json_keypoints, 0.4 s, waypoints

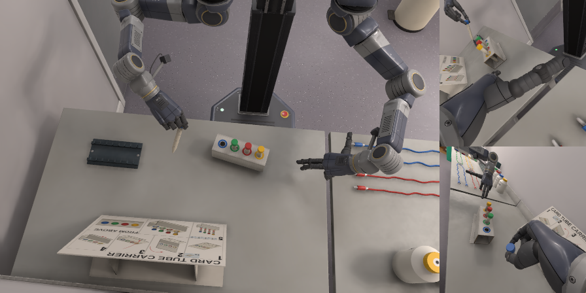R 422 -289 173, 9 26 -96, 66 71 25, 7, tips 15 32 124, 16 63 125, 7 45 62, -10 42 56, -22 42 51. L 493 219 51, 2 7 -100, 24 97 7, 64, tips 123 -19 41, 21 -42 64, 4 -153 102, -16 -136 102, -17 -40 55. Base. Camera 913 -134 1156, -40 -2 -92, -8 100 1
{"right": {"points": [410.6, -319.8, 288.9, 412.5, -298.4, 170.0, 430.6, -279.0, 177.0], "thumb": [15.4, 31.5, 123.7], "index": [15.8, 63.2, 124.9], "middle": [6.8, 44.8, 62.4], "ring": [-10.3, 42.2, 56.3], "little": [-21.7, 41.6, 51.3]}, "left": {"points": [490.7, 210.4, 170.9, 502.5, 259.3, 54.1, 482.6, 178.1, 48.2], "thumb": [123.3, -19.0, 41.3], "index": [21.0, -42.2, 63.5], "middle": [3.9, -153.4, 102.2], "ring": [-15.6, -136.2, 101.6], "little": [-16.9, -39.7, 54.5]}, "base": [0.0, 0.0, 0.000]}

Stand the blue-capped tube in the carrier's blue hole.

{"right": {"points": [446.4, -289.4, 305.5, 426.1, -236.5, 199.3, 443.3, -226.9, 202.6], "thumb": [16.5, 43.8, 120.1], "index": [17.5, 51.1, 121.3], "middle": [6.8, 44.8, 62.3], "ring": [-10.6, 42.4, 56.0], "little": [-21.3, 41.5, 51.2]}, "left": {"points": [490.6, 210.6, 170.7, 502.4, 259.2, 53.9, 482.6, 178.2, 48.1], "thumb": [123.5, -18.9, 41.3], "index": [21.0, -42.2, 63.4], "middle": [3.4, -153.8, 102.0], "ring": [-15.3, -136.6, 101.8], "little": [-17.0, -39.7, 54.5]}}
